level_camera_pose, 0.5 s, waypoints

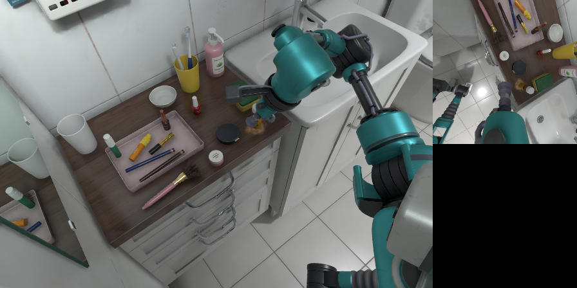R 37 478 388, -44 89 17, -39 -35 85, 40. Camera 672, -6 82 57, 100 7 0
R509619347456589517461465585040

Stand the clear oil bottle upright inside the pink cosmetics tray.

R517638383493600506453491588040
